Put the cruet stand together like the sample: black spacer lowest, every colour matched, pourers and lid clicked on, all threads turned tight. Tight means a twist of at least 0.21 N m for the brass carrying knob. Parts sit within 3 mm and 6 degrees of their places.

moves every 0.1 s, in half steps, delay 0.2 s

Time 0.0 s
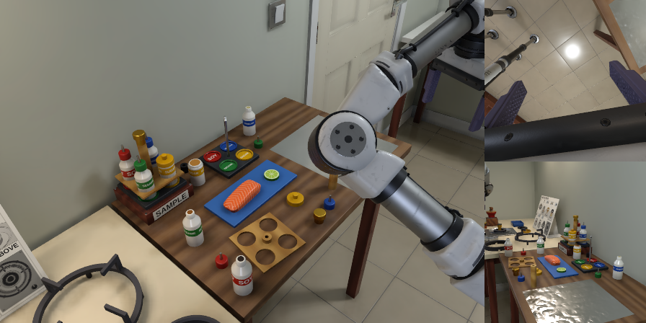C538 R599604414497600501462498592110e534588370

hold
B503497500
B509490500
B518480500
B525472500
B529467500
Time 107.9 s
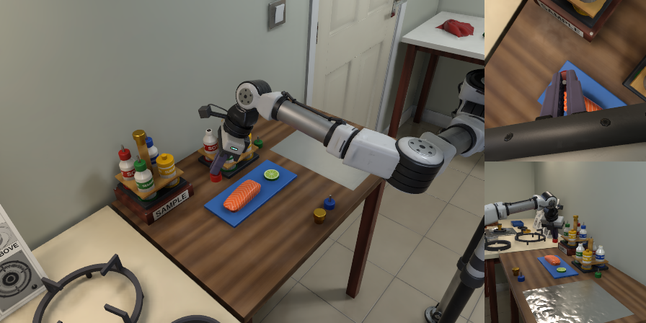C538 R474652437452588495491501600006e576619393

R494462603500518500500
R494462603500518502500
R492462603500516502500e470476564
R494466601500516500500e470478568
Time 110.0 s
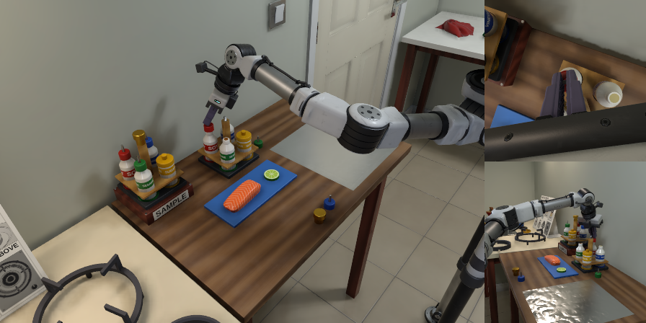C538 R466647488452587510519499598006e559617423

R500518500
R500518500e500500498
R500526500
R498534500
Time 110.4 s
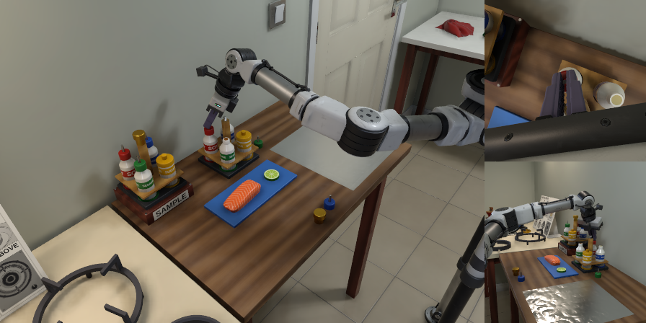C538 R466650488452587510519499598006e559618423

R498540500
hold
hold
R498530500
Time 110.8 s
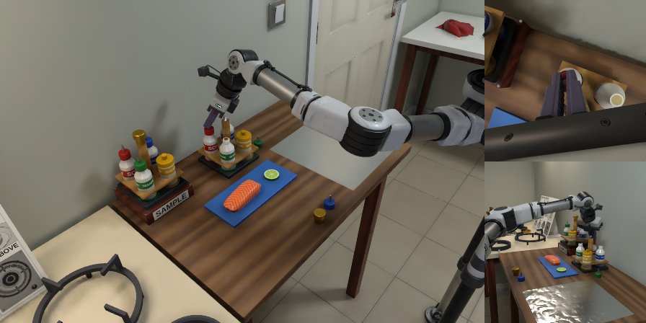C538 R466650488450586511520499598006e559618422

R498522500
R498514500
R498506500
hold
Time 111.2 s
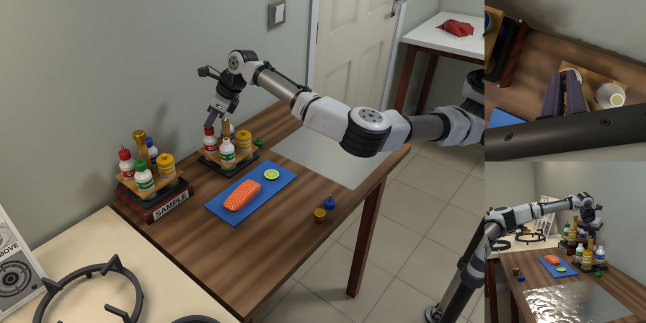C538 R466650488451586511520499598006e559618422

hold
hold
R500500500500500500500
hold
hold
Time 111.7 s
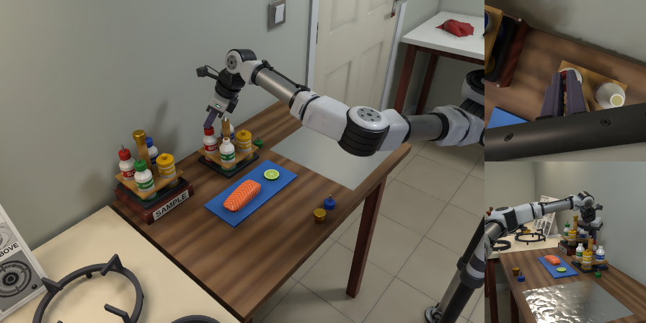C538 R466650488452587510520499598006e559618423

hold
R500500500500500500511
hold
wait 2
R502498500
